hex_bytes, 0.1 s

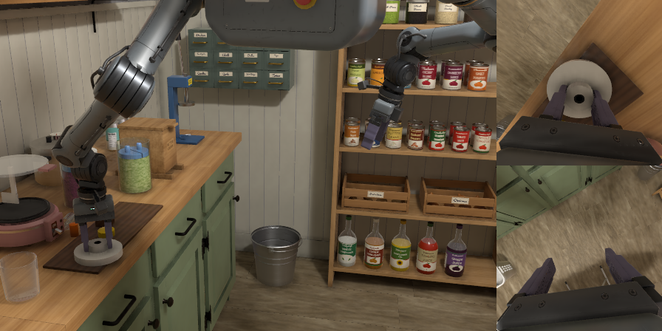R 351 415 1474, -26 96 12, 49 2 87, 94. L -386 618 1236, 0 100 0, -95 0 -30, 46. Base. Camera 657, 0 31 95, 100 1 0

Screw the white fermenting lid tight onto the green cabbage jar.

8008008008008008000007F87FC7D48018027F39E1800800800
